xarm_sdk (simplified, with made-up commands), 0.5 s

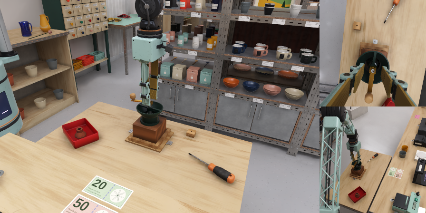R 774 259 1005, 0 0 -100, 2 -100 0, 50. Base. Camera 1168 -457 1417, -38 78 -49, 89 45 2
arm.set_servo_cartesian([773.7, 258.9, 1004.9, -179.9, 0.0, 1.3])
arm.set_gripper_position(243)
base.move(0.0, 0.0, 0.0)

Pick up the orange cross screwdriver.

arm.set_servo_cartesian([801.5, 253.2, 1024.4, -179.9, -0.1, 12.1])
base.move(-0.1, 0.0, 0.0)
